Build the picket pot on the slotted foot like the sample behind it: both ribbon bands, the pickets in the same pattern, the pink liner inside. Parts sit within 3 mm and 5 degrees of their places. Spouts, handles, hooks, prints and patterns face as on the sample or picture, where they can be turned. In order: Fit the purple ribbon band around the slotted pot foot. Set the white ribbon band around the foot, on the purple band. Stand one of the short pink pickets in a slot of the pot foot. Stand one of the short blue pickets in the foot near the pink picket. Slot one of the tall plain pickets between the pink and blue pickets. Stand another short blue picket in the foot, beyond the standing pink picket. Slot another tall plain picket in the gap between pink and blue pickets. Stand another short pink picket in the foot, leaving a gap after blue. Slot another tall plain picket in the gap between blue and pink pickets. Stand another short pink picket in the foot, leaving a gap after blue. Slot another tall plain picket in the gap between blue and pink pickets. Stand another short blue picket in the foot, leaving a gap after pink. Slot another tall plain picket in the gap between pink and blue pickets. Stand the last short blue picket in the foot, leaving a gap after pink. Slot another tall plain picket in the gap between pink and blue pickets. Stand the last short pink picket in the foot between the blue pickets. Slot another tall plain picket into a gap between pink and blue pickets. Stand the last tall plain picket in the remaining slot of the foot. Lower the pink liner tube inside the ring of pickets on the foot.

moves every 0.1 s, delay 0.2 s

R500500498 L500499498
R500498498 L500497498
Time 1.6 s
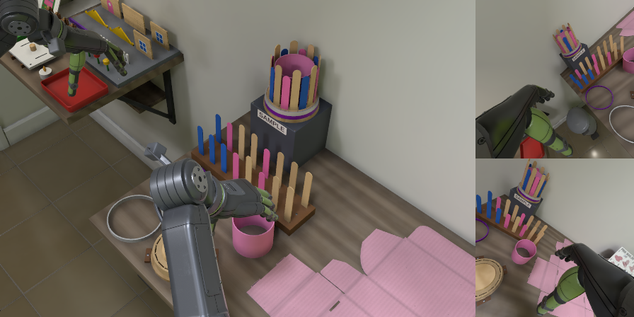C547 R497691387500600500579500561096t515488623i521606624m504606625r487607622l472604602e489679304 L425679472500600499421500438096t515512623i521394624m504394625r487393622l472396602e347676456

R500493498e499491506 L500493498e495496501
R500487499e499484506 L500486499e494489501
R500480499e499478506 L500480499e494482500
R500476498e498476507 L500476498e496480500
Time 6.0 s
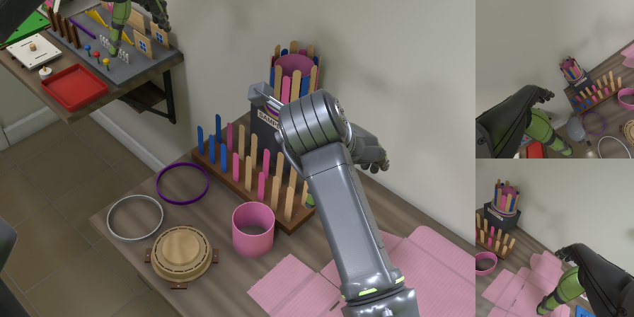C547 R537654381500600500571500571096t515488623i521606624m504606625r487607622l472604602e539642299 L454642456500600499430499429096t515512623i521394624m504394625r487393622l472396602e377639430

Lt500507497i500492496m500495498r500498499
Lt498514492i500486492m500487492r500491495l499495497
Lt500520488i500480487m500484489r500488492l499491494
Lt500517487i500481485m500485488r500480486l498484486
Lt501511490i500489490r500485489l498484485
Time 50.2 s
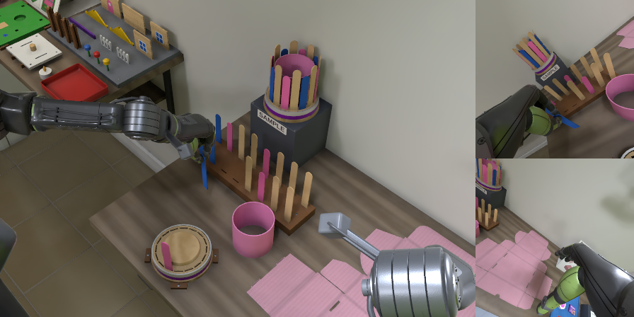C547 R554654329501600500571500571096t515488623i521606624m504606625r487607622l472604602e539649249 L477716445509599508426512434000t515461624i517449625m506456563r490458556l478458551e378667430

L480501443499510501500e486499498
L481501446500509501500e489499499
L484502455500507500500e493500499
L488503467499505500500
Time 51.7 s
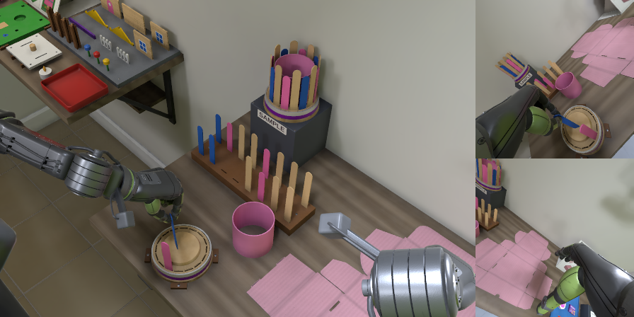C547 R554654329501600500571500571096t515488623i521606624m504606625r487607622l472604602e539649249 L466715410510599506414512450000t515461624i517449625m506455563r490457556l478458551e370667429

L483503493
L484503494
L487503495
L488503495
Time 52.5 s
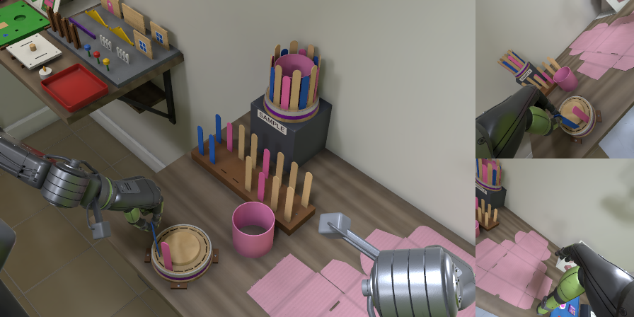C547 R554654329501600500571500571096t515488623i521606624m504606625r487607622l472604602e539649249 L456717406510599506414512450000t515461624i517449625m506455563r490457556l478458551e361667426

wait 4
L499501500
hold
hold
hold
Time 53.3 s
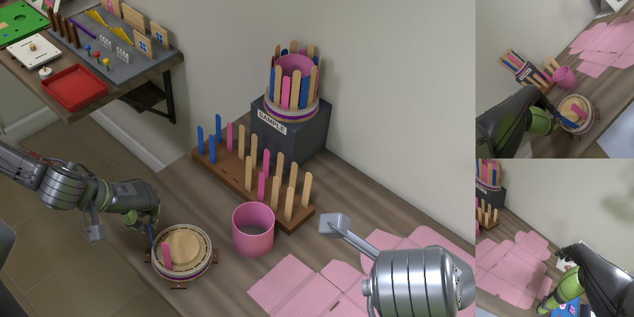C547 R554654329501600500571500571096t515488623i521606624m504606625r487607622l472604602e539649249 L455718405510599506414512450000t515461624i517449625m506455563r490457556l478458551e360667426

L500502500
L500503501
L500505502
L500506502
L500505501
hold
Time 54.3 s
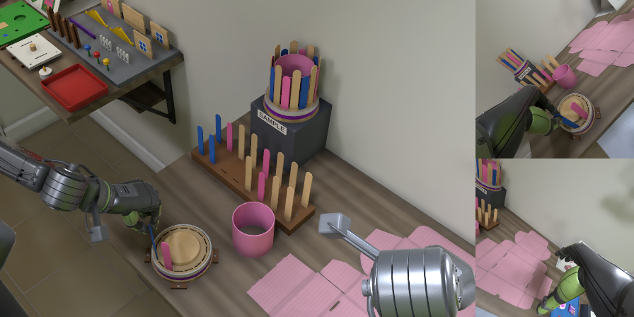C547 R554654329501600500571500571096t515488623i521606624m504606625r487607622l472604602e539649249 L455720406510599506414511450000t515461624i517449625m506455563r490457556l478458551e360668426

L499513500
L499511500
L499508500
L499506500
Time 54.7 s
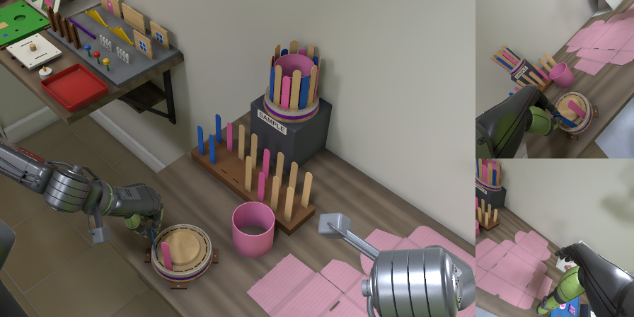C547 R554654329501600500571500571096t515488623i521606624m504606625r487607622l472604602e539649249 L455723406509599504413510452000t515461624i517449625m506455563r490457556l478458551e360669425

hold
L499504500
hold
Lt502494498i501507497
Lt501498499i501502499
Lt500501500i500499500
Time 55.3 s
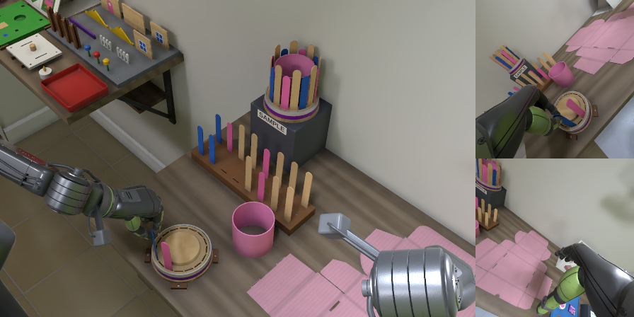C547 R554654329501600500571500571096t515488623i521606624m504606625r487607622l472604602e539649249 L455725406510599504413510452000t515461624i517449626m506455563r490457556l478458551e360669425

Lt500503500i500497500
Lt500505500i499495500
Lt500510500i498488499m500501505r500502504l500501504
Lt500507501i499490500m500501504l500501503
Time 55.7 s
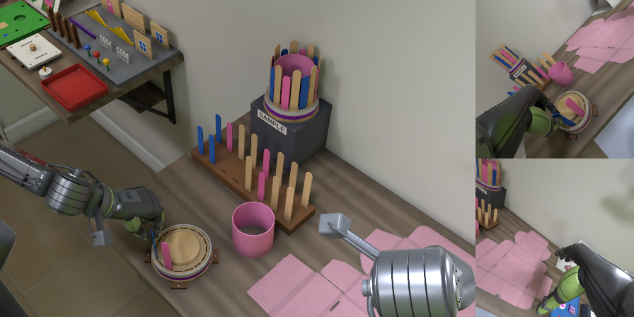C547 R554654329501600500571500571096t515488623i521606624m504606625r487607622l472604602e539649249 L455725406509600504413510452000t515463624i517446625m506455563r490457556l478458551e360670425

Lt500503500i499494500m500501507r500502507l501502506
Lm500499504r500500504l500500503
Lt500499500m500499504r500500504l500499503
L500498500m500500502l500500502
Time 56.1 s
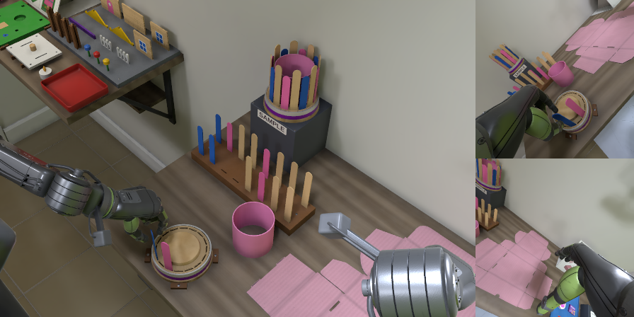C547 R554654329501600500571500571096t515488623i521606624m504606625r487607622l472604602e539649249 L455725406509600504413510452009t515470624i515436625m506456569r490459561l478460556e360670425

L499488500m500500502r500500502
L501478501m500500502r500500502
L512474512500497500500l501500501
L526477524500494500500r500501501l501500501e524491509
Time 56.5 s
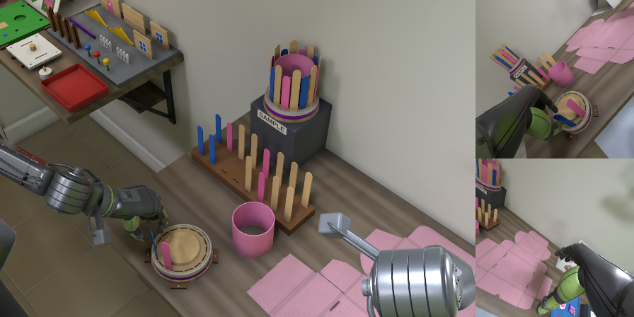C547 R554654329501600500571500571096t515488623i521606624m504606625r487607622l472604602e539649249 L455722407509599504413510452008t515469624i515436625m507456572r490459564l478460558e360668426

L539485535501491501500m500501501e537495511
L546492542501490501500l500501501e543500509
L549496545500489500500m500501501e545502506
L549496546501488499500e547503503
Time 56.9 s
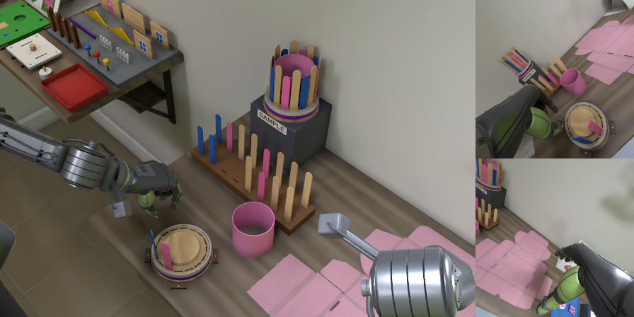C547 R554654329501600500571500571096t515488623i521606624m504606625r487607622l472604602e539649249 L468713418508600505418510443008t515469624i515436625m507456573r490460566l479460559e374666430

L549496545501488499500e547500501
L548497545501489500500l501500500
L547498544501490500500
L543500541501491499500
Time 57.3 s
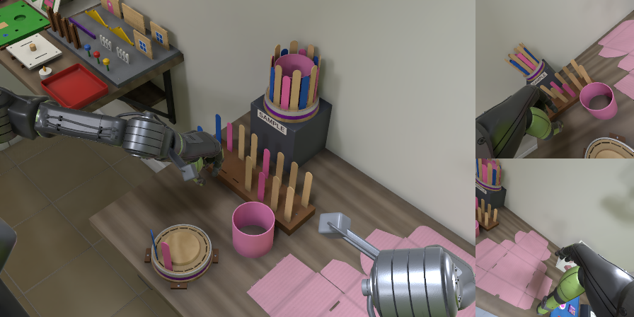C547 R554654329501600499571500571096t515488623i521606624m504606625r487607622l472604602e539649249 L489712438507600506429509430008t515469624i515437625m507457574r490460566l478461560e394666430

L529507528502494499500
L514514514
L504513505
L500506502
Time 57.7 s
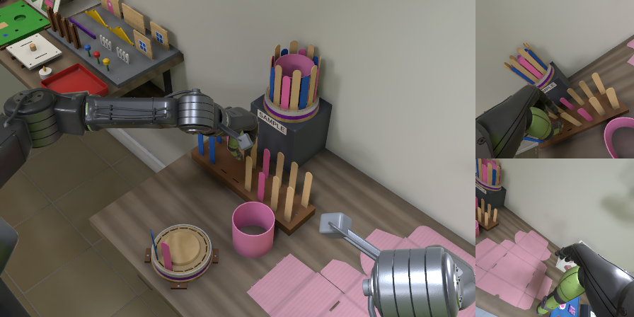C547 R555654329501600500571500571096t515488623i521606624m504606625r487607622l472604602e539649249 L504713453506600508436510423008t515469624i515437625m507457574r490460566l479461560e409667427

hold
hold
hold
L499506500t500496500i501504500
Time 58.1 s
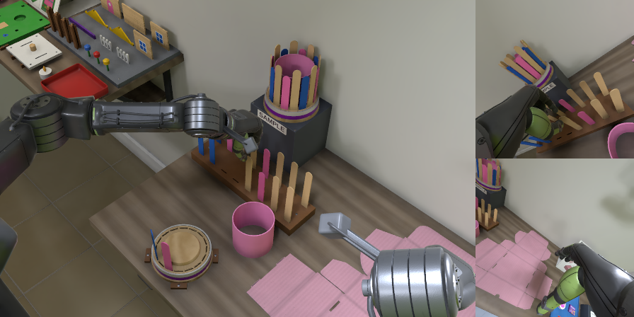C547 R554654329501600500571500571096t515488623i521606624m504606625r487607622l472604602e539649249 L505715454506599509437510423008t515469624i515437625m507457574r490460566l479461560e409668427

L500512501
L500515500t500496500i501505500
L499513500t500496500i500504500
L499508500t500496500i500504500e501499500
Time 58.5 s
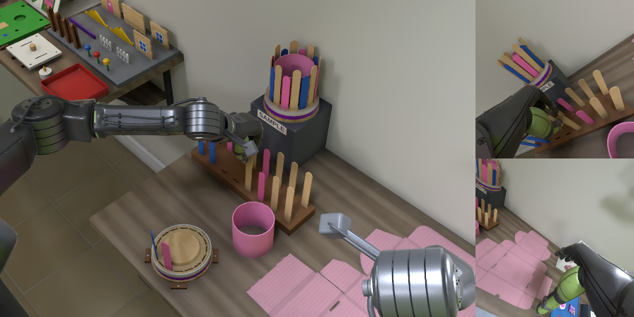C547 R554654329501600500571500571096t515488623i521606624m504606625r487607622l472604602e539649249 L505719454506599509437510423002t515466624i516440625m507457574r490460566l479461560e409670426

Lt500496500i500505500e501498500
Lt500496500i501505500
L499501499t500496500i501505500
Lt500496500
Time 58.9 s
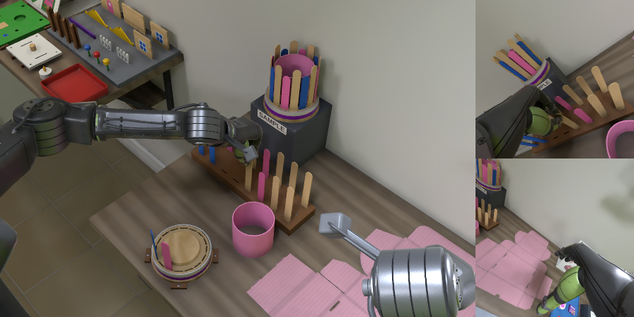C547 R554654329501600500571500571096t515488623i521606624m504606625r487607622l472604602e539649249 L505721454506599509437511423000t515461624i516446626m507457574r490460566l479461560e409670426

Lt500497498i500504498
Lt501493497i501509496m500500498r500500498l500500498
Lt501491496i502510495m500500497r500500497l501500497
Li502509497m500500497
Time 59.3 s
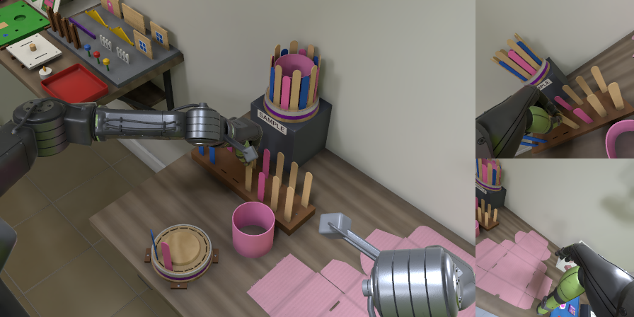C547 R554654329501600500571500571096t515488623i521606624m504606625r487607622l472604602e539649249 L505721454506599509437511423000t515460624i516447625m507457574r490460566l479461559e409670426

Lm500500497r500500497l501499497
L499499500i501509497m500500497r500500497
L500492500m500500497l500500498
L499484498m500500497r500500497l500500498
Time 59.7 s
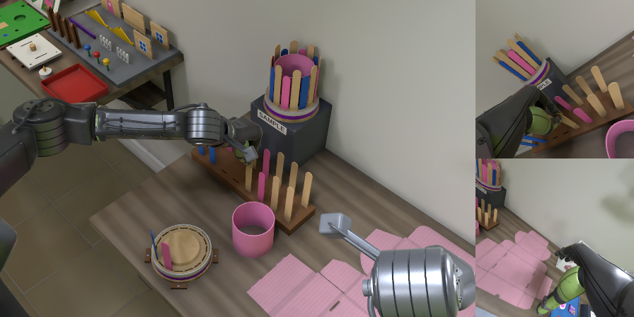C547 R554654329501600500571500571096t515488623i521606624m504606625r487607622l472604602e539649249 L505721454506599509437511423000t515460624i517447626m507456569r490460562l479460555e409670426

L493480493
L486480486499499501500m500500497r500499497l500499498
L477486471
L472492457499499501500e479496506
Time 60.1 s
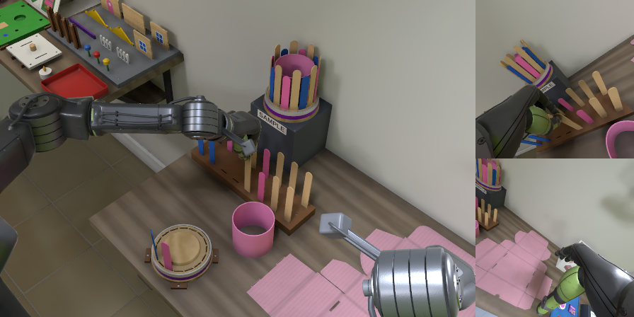C547 R554654329501600500571500571096t515488623i521606624m504606625r487607622l472604602e539649249 L503715452506599509437511423000t515460624i517448625m507456567r490460559l479460553e408668427

L471497449498499502500m500499498r500499499l500499498e484497504
L473498445498499502500e491499502
L475499444498499502500e498501500
L473500447498499503500r500499499
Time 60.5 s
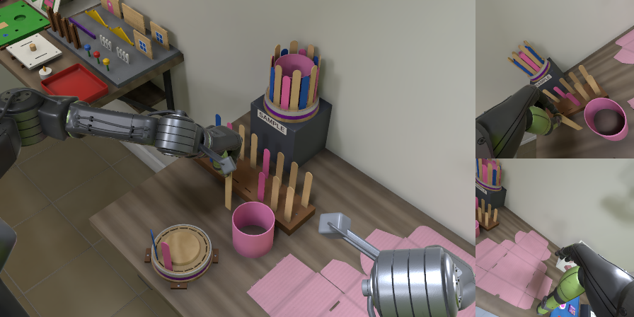C547 R554654329501600500571500571096t515488623i521606624m504606625r487607622l472604602e539649249 L491710431504600507438508422000t515460624i517448625m507456564r490459557l478459551e399666429

L465500457498500503500
L458502469498500502500
L459503482498499502500
L466503491
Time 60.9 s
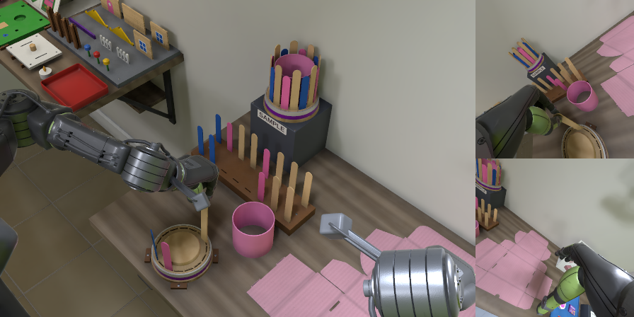C547 R554654329500600500571500571096t515488623i521606624m504606625r487607622l472604602e539649249 L477710412502600505438505421000t515460624i517448625m507455563r490458556l478459551e395668430

L477502496e482496502
L486501498499500501500
L493501499
hold
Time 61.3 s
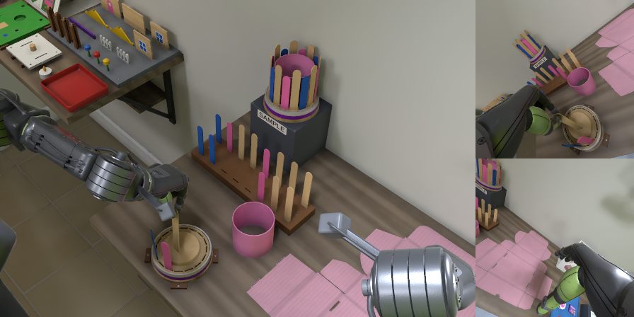C547 R554654329501600500571500571096t515488623i521606624m504606625r487607622l472604602e539649249 L467710409500600503439503421000t515460624i517448625m507455563r490458556l478459551e387667430

hold
hold
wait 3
L494503494
L488505488500501500500
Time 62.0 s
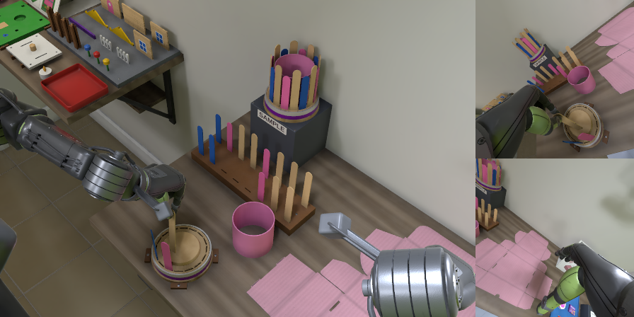C547 R554654329501600500571500571096t515488623i521606624m504606625r487607622l472604602e539649249 L466710409500600503439502421000t515460624i517448625m507455563r490458556l478459551e387667430

L486506487
L488506490t502491497r499499499
L492506493500501500500
L494506495
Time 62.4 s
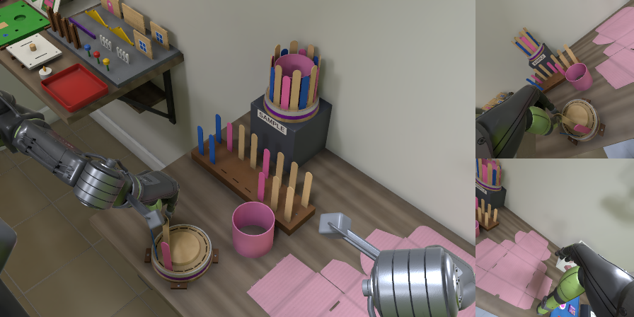C547 R554654329501600500571500571096t515488623i521606624m504606625r487607622l472604602e539649249 L463712406500600503438502421000t515460624i517448625m507455563r490458556l478459551e385668430

hold
hold
hold
hold
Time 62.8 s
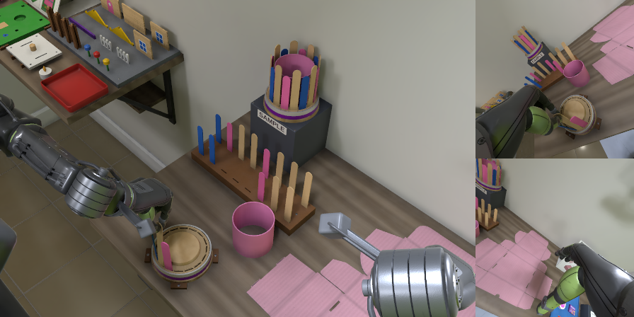C547 R554654329501600500571500571096t515488623i521606624m504606625r487607622l472604602e539649249 L460714403500600503437502422000t516460624i517448625m507455563r489457556l478459551e384669430

hold
L499502500
L499503501500501500500
L499505502
L499506502
L499505501
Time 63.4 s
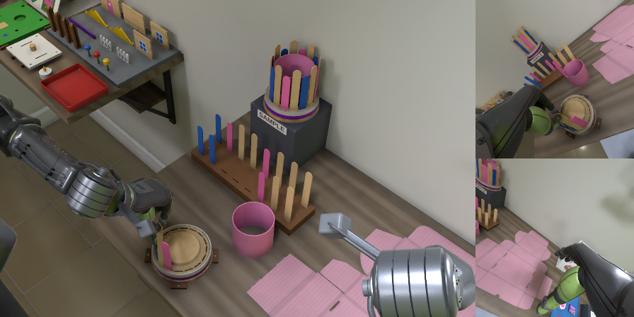C547 R554654329501600500571500571096t515488623i521606624m504606625r487607622l472604602e539649249 L460715404500600503437502423000t516460624i517448625m507455563r489457556l478459551e383670430

hold
hold
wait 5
L495503495504501496500
L491504490507502493500
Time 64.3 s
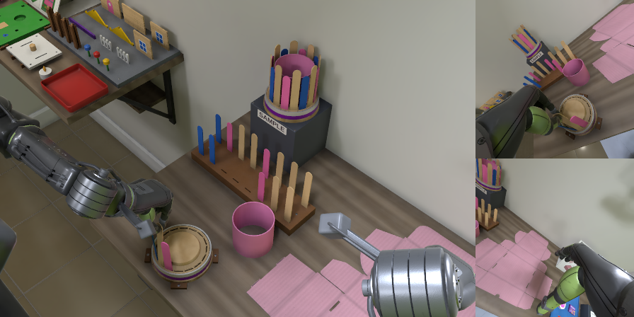C547 R554654329501600500571500571096t515488623i521606624m504606625r487607622l472604602e539649249 L460716404500600503437502423000t516460624i517448625m507455563r489457556l478459551e383670430

L492506491505502494500
L496508496
L499511499
L500513500
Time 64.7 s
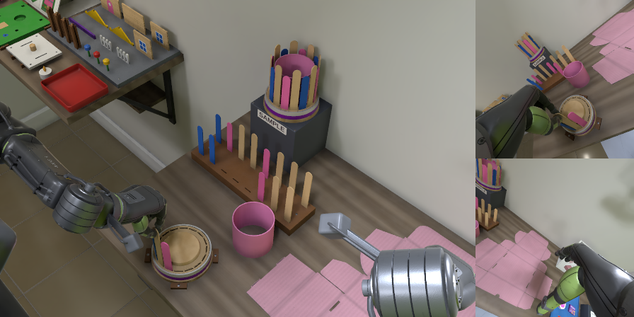C547 R554654329501600500571500571096t515488623i521606624m504606625r487607622l472604602e539649249 L458716402507599510436512424000t516460624i517448625m507455563r489457556l478459551e381672429

L499511500
L499508500
hold
hold
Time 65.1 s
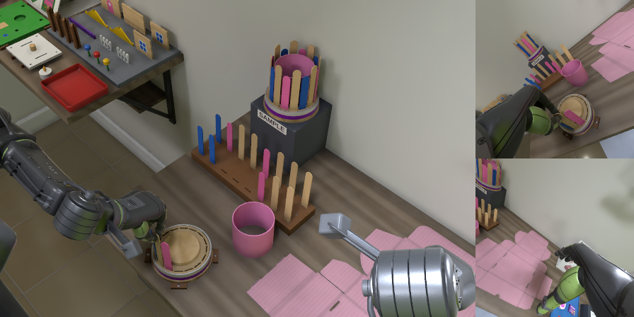C547 R554654329501600500571500571096t515488623i521606624m504606625r487607622l472604602e539649249 L458720402507599510435512425000t516460624i517448625m507455563r489457556l478459551e380675428

hold
Lt502494498i501507497
Lt500498499i500502499e501497501
Lt500501500i500499500
Lt500503500i500497500
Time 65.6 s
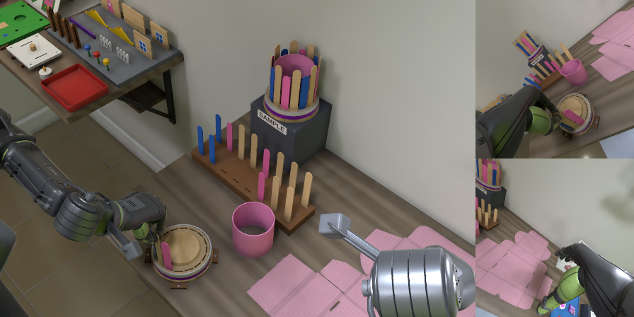C547 R554654329501600500571500571096t515488623i521606624m504606625r487607622l472604602e539649249 L458721402507599510435512425000t516460624i517447625m507455563r489457556l478459551e380674428

Lt500505500i500495500
Lt500510500i499490499m500500502r500502504l500501504
Lt500507501i499492500m500501507r500501504l500501503
Lm500501505r500502507l501502506
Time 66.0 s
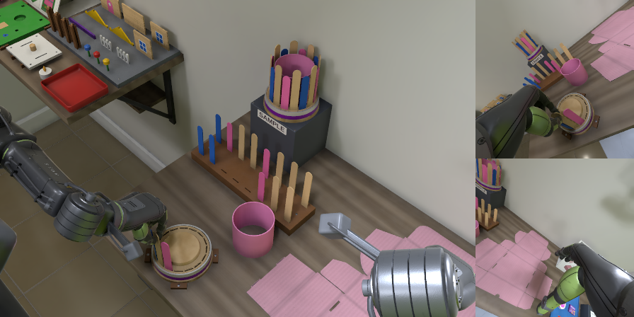C547 R554654329501600500571500571096t515488623i521606624m504606625r487607622l472604602e539649249 L458721402507599510435512425000t515463624i517445625m507455563r489457556l478459551e380674429

Ll501501503
Lm500501504r500500504
L499498500r500500502l500500502
L499489500r500500502
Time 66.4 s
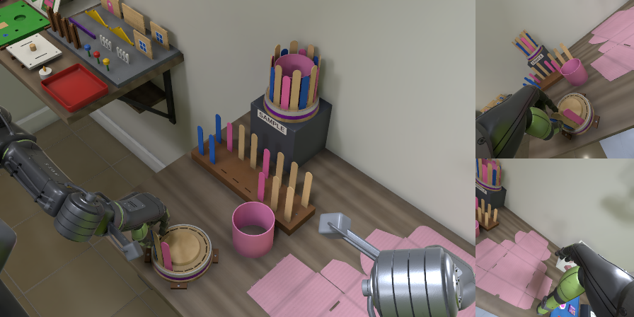C547 R554654329501600500571500571096t515488623i521606624m504606625r487607622l472604602e539649249 L458721402507599510435512425008t515470625i516436625m507457569r490460563l478461556e380674429

L500480502m499500502
L504475514m499499502r500500502l501500502
L509476529
L515487545500499500500m500499501
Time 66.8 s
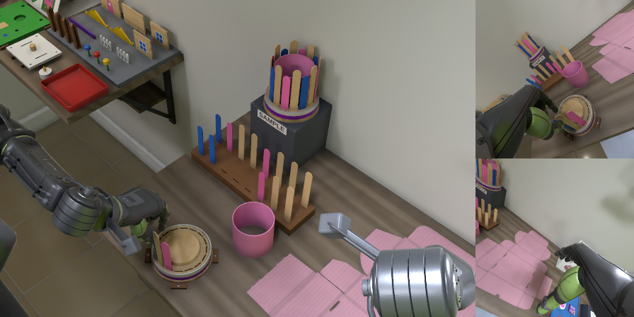C547 R554654329501600500571500571096t515488623i521606624m504606625r487607622l472604602e539649249 L458715403507599510435512425007t515470625i516436625m506458573r490459565l478461558e380670429

L519500556e488489500
L520506561e491492500
L520506562500500500500e498496500
L520506561e505498501
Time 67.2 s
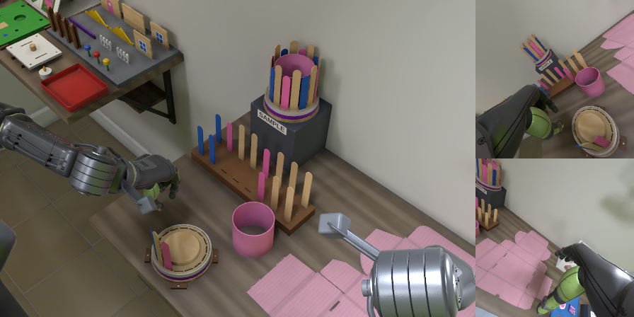C547 R554654329501600500571500571096t515488623i521606624m504606625r487607622l472604602e539649249 L465711423507599509436511424008t515470625i516436625m506457574r490459566l479461560e375665430

L521507562e511498502
L521507562500499499500
L521507561
L520508558500500500500
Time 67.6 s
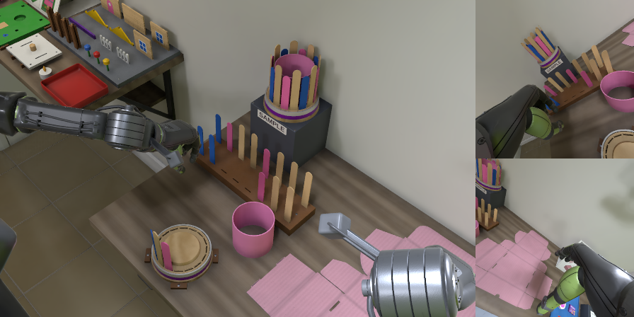C547 R554654329501600500571500571096t515488623i521606624m504606625r487607622l472604602e539649249 L474713450506599509436511424008t515470625i516436625m506457574r490459566l479461560e379664431

L518509553
L513513536
L506517518
L502514506
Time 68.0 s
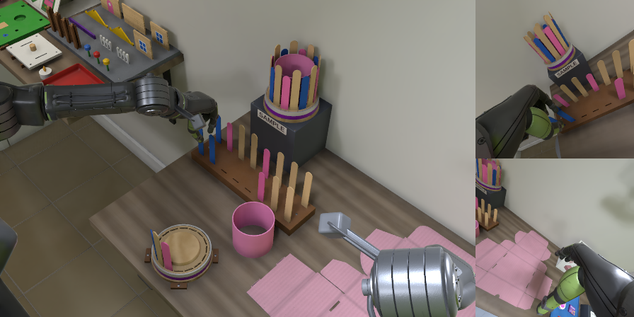C547 R554654329501600500571500571096t515488623i521606624m504606625r487607622l472604602e539649249 L481716473506600508437510423008t515470625i516436625m506457574r490459566l479461560e390666431

hold
hold
hold
hold
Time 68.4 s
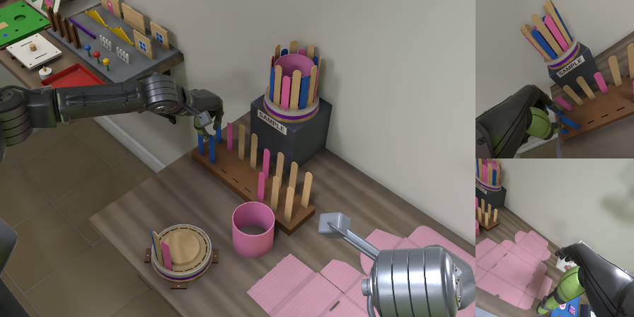C547 R554654329501600500571500571096t515488623i521606624m504606625r487607622l472604602e539649249 L482720476506599508437510423008t515470625i516436625m506457574r490459566l479461560e391667430

L499506498t500494500i500504500
L499512498
L499514498t500494500i500504500
L499513499500499500500t499495500i500504500
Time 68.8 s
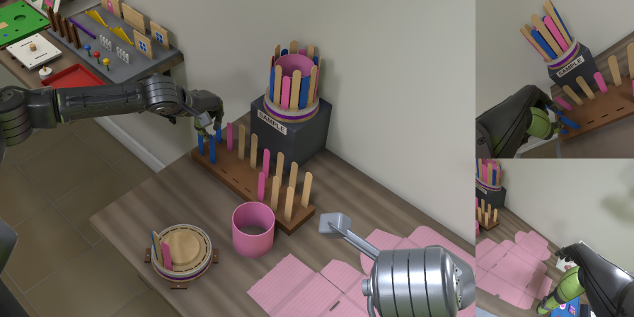C547 R554654329501600500571500571096t515488623i521606624m504606625r487607622l472604602e539649249 L482722476506599508437510423004t515467625i516438625m506457574r490459566l479461560e391668430

L499508500t499495500i500504500e503500500
L500504500t500495500i501505500
Lt500495499i500505500
L499501499i500505500
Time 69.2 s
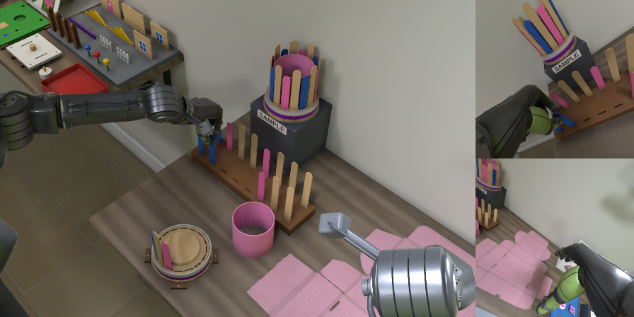C547 R554654329501600500571500571096t515488623i521606624m504606625r487607622l472604602e539649249 L482726476506599508437510423000t515461625i516442625m506457574r490459566l479461560e392670430

Lt500496499i500503499
Lt501493498i501507497m500500498r500500498l500500498
Lt502489496i502510495m500500497r500500497
Lt501490496m500500497l501500497
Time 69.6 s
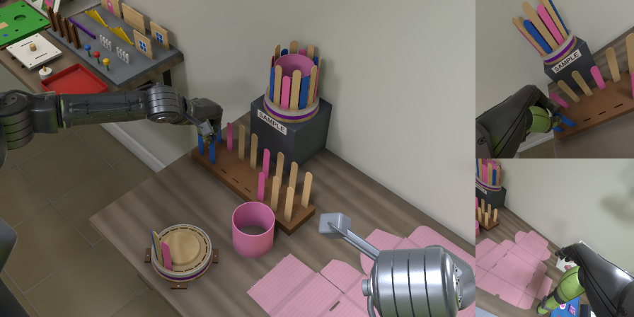C547 R554654329501600500571500571096t515488623i521606624m504606625r487607622l472604602e539649249 L482726476506599508437510423000t515459625i516445626m506457574r490459566l479461560e392669430

Lt501490496i502510496m500500497r500500497
Lt501490497m500500497r500500497l501499497
Lm500500497
Lm500500497r500500497l500500498
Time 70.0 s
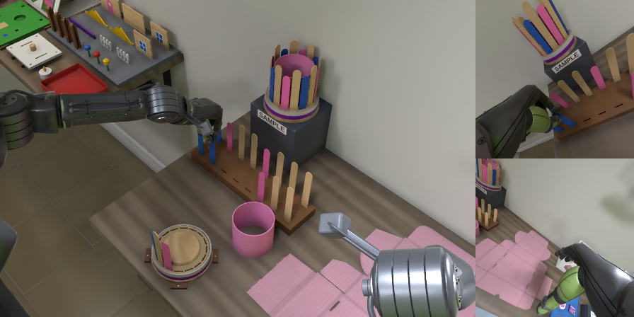C547 R554654329501600500571500571096t515488623i521606624m504606625r487607622l472604602e539649249 L482726476506599508437510423000t515457624i517445625m506456570r490459563l479461556e392669430

Lm500500497l500500498
Lm500500497r500499497l500500498
hold
Lm500500497r500499497l500499498
L499500499
hold
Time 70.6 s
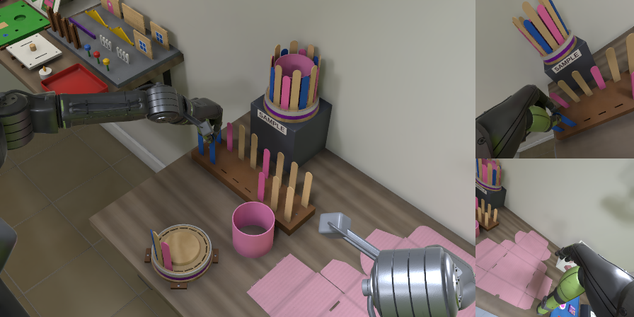C547 R554654329501600500571500571096t515488623i521606624m504606625r487607622l472604602e539649249 L482726476506599508437510423000t515457624i517445625m506456565r490459558l479460553e392669430

L499495500m500499499r500499499l500499499
L500487500
L495481495500504500500
L487479487500510500500
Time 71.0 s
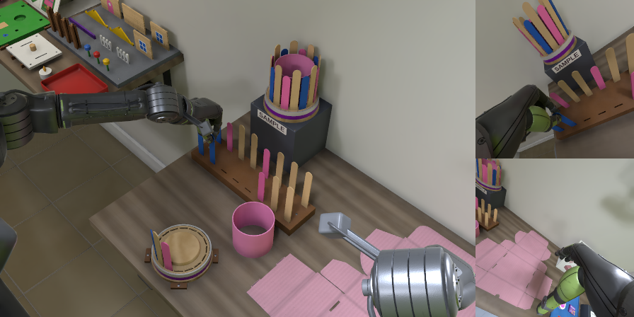C547 R554654329501600500571500571096t515488623i521606624m504606625r487607622l472604602e539649249 L482725476506599508437510423000t515457624i517445625m506456563r490458556l478459551e392668430

L482484475500521500500
L482491460500533499500
L485497451500541499500
L490499449500543500500
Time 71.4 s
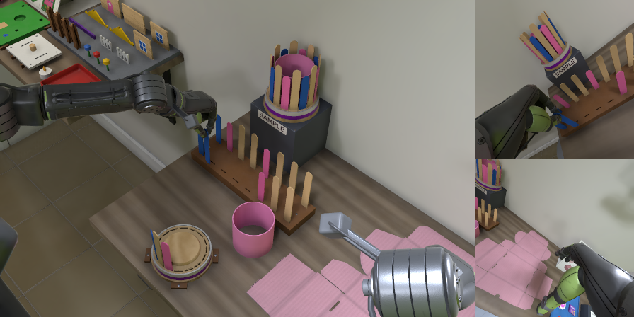C547 R554654329501600500571500571096t515488623i521606624m504606625r487607622l472604602e539649249 L478717468508599507422510439000t515457624i517445625m506455563r490458556l478458550e379665430

L494499448499544500500
L495499448499544500500
L495499448499544499500e503503500
L495499448499544499500
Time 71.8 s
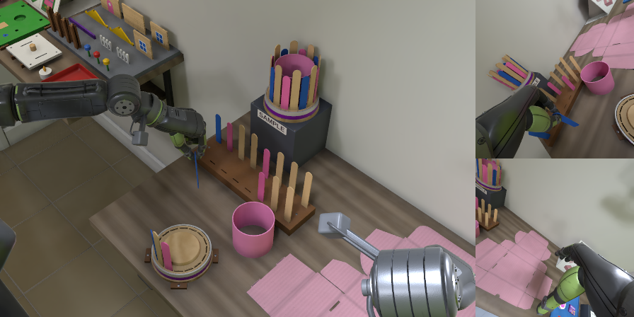C547 R554654329501600500571500571096t515488623i521606624m504606625r487607622l472604602e539649249 L474716446510599501401510496000t515457624i517445625m506455563r490458556l478458550e372665429

L496500446499544500500
L495502442499543500500
L495502445499539500500
L496502454499532500500
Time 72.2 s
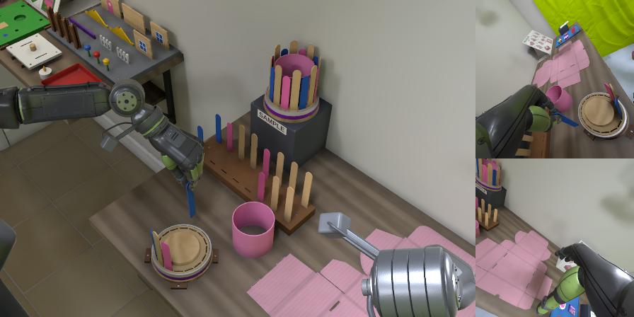C547 R554654329501600500571500571096t515488623i521606624m504606625r487607622l472604602e539649249 L472715424509599494418511556000t515457624i517445625m506455563r490458556l478458550e378668430

L497501466499523501500e520501501
L497501478499514501500
L498501488500508500500
hold
